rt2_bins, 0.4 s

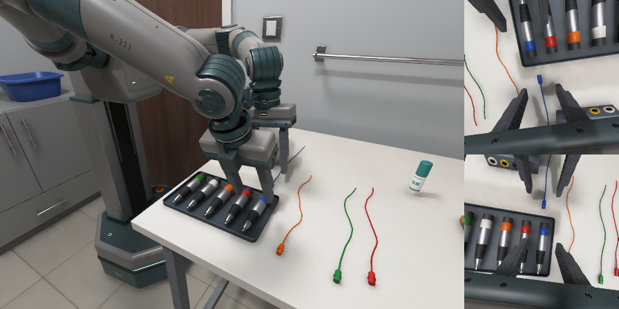R 694 -357 70, 15 36 -92, 99 -13 11, 60. L 701 -218 59, 16 -2 -99, -98 13 -16, 60. Camera 796 -748 377, -32 82 -47, 93 37 1

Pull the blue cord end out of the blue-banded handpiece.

0 115 120 156 128 128 128 135 115 140 156 128 128 128 135
